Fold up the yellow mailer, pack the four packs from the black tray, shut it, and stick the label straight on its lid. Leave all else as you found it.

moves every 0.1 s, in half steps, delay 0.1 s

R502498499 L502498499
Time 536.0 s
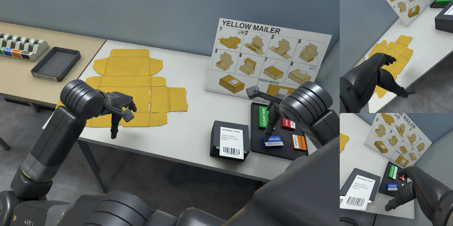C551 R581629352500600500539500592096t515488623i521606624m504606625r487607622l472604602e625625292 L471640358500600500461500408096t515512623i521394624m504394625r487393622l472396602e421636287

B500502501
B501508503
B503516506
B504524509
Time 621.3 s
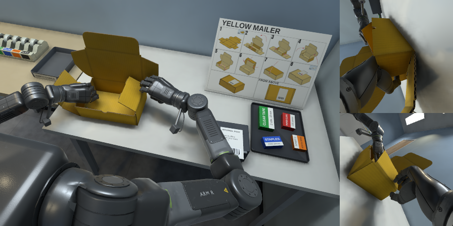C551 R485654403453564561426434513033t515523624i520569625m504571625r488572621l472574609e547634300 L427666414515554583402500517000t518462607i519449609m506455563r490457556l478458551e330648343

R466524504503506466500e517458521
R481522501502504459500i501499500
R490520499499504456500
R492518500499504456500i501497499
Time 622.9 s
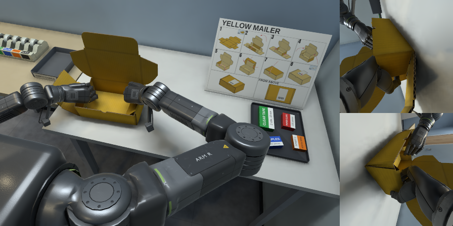C551 R477662404512573567401501516030t516528624i518575625m504570625r488567621l472568609e550609317 L427666414515554583402500517000t518462607i519449609m506455563r490457556l478458551e330648343

R529528499500504498500
R529528499500504498500
hold
hold
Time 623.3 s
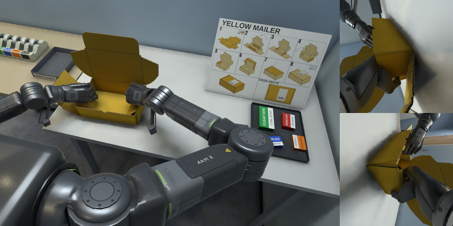C551 R479663404509571570401497516029t515530623i519577625m504572625r488567621l472568609e551610314 L427666414515554583402500517000t518462607i519449609m506455563r490457556l478458551e330648343

hold
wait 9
R504500501500500500500
hold
hold
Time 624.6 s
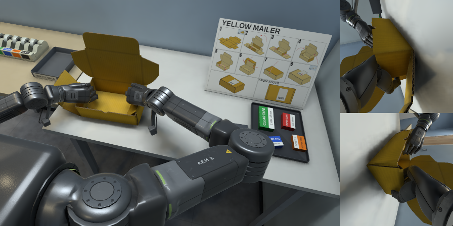C551 R479662404509570570401496516029t515530623i519577625m504572625r488567621l472568609e552610314 L427666413515554583402500517000t518462607i519449609m506455563r490457556l478458551e330648343

hold
R500498500500500500500
hold
hold
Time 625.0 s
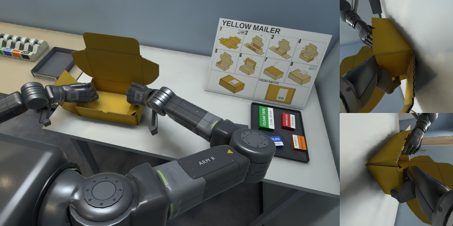C551 R479662404507570571401495515028t517530623i520576625m504570625r488567621l472568609e552610313 L427666413515554583402500518000t518462607i519449609m506455563r490457556l478458551e330648343

R500500500
hold
Rt500514495i500489498m500497499 L498506500502500499500
Rt500501500i500500501m500501500 L498506500509498498500
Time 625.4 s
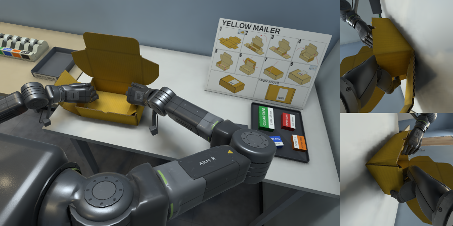C551 R479662404507570571401494515028t517530623i521576625m504569625r488567621l472568609e552610313 L427666413515554583402500518000t518462607i519449609m506455563r490457556l478458551e330648343

Rt500499500i500501500r500501500l500501500 L499508498511496499500
Rt500501500 L499508498
hold
Rt498498501i500499500m500501501r500502500l500503500
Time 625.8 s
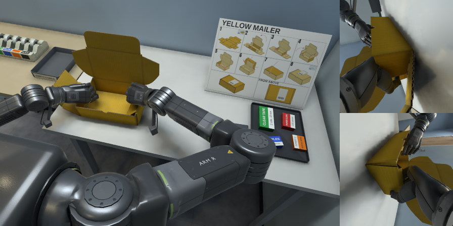C551 R479662404507570571401495515032t517527624i521578625m504570625r488568621l472569609e552610313 L427665414514551585401500516000t518462607i519449609m506455563r490457556l478458551e330650341

Rt498504500i500496500m500499500l500502500
Rt499511497i500493499m500497499 Lt504481485i503514491
Rt501515496i500491499m500496499 L498512500500502500500t503483487i502512493
Rt501511497i500492499 L498516501498502500500t503485488i502510494
Rt501509498r500499500l500499500 L497518503496502501500t503486489i502509495
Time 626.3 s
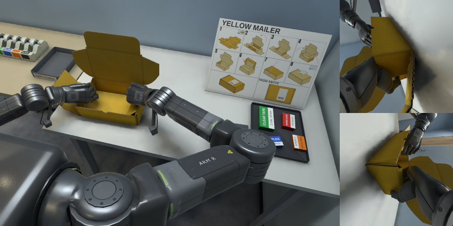C551 R479662404507570571401495515029t515529624i520577625m504570625r488570621l472571609e552610313 L427666414514552584401500516000t518462607i519449609m506455563r490457556l478458551e330649341

Rt500504499i501496500m500498500 L497520505496500501500t502487490i501508495
Rt500503500 Lt502488491i501507496
Ri500497500m501499500 Lt502488492
Li501507497
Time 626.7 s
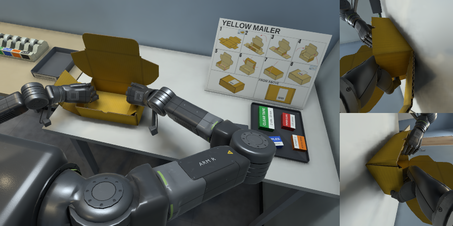C551 R479662404507570571401495515030t515528624i521577625m504569625r488569621l472570609e552610313 L427666414514555582401501517000t518462606i519448609m506455562r490457556l478458551e330648343

Rt500503499 Lt502489493
Rt500502499i500498500
Rm500500499 Li501506497
Rt501501500
R501508502498500501500t500501500i500499500m499500500
R507522504495502503500t500501500i500499500m500500501 Lt502490494
R507526506493502504500t500499500i500502500m500501501r500502500l500502500
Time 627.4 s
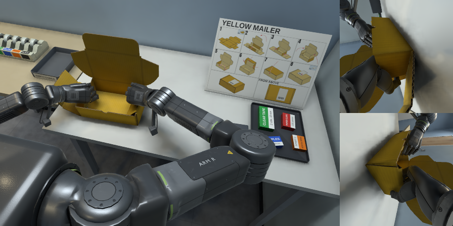C551 R479662404507570571401494515031t515527624i520578626m504570625r488569621l472570609e552610313 L427666414514555582401501517000t518462606i519448609m506455562r490457556l478458551e330648343

R500520506490502506500t500497500i500502500m501502500r500503500l500503500
R499512506491502504500t500496500i501502500m501501499r500504500l500504500
Rt500496500i501502500m501501499r500504500l500504500
Rt500492500i501505500m500504500r500507500l500508500
